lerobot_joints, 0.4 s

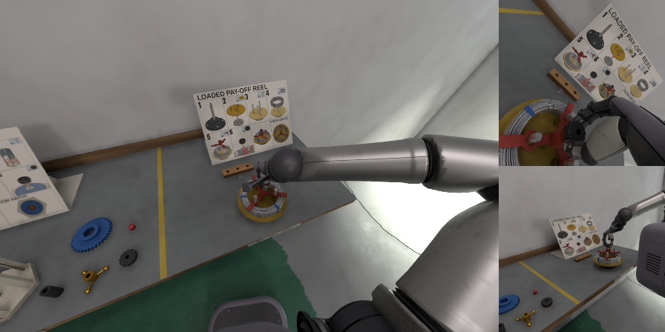R joints 143 48 45 131 77 56 -101, 442 -93 130, -1 0 -100, 100 8 -1, 25, tips 13 21 104, 20 58 105, 5 59 105, -8 34 50. Torso joints 718. Base. Head -7 47. Camera 130 -11 551, 68 -8 -73, -12 -99 0
{"j1.pos": 143.4, "j2.pos": 47.9, "j3.pos": 44.7, "j4.pos": 131.4, "j5.pos": 76.9, "j6.pos": 55.6, "j7.pos": -101.4, "grip.pos": 31, "thumb_x.pos": 13.2, "thumb_y.pos": 20.6, "thumb_z.pos": 104.2, "index_x.pos": 20.3, "index_y.pos": 57.7, "index_z.pos": 105.4, "middle_x.pos": 5.2, "middle_y.pos": 58.5, "middle_z.pos": 104.9, "ring_x.pos": -8.3, "ring_y.pos": 34.1, "ring_z.pos": 50.2, "t1.pos": 718.2, "forward.pos": 0.0, "left.pos": 0.0, "turn_left.pos": 0.0, "pan.pos": -6.9, "tilt.pos": 47.0}

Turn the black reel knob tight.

{"j1.pos": 138.8, "j2.pos": 24.4, "j3.pos": 49.5, "j4.pos": 118.5, "j5.pos": 95.9, "j6.pos": 84.2, "j7.pos": -46.6, "grip.pos": 13, "thumb_x.pos": 15.3, "thumb_y.pos": 47.4, "thumb_z.pos": 94.3, "index_x.pos": 18.1, "index_y.pos": 43.2, "index_z.pos": 101.3, "middle_x.pos": 5.1, "middle_y.pos": 44.7, "middle_z.pos": 99.9, "ring_x.pos": -8.3, "ring_y.pos": 35.1, "ring_z.pos": 47.0, "t1.pos": 718.5, "forward.pos": 0.0, "left.pos": 0.0, "turn_left.pos": 0.0, "pan.pos": -6.9, "tilt.pos": 47.0}
